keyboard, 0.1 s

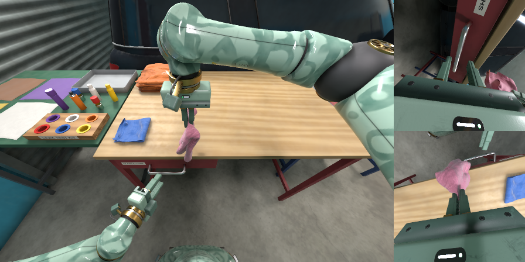R -24 275 273, 1 100 0, -100 1 0, 4. L -148 512 189, 34 29 90, 1 -95 30, 36. Base. Head 0 49. Camera 1251, 0 75 66, 100 0 0

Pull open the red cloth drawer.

R> x3 L> d4 f6 w11 x3
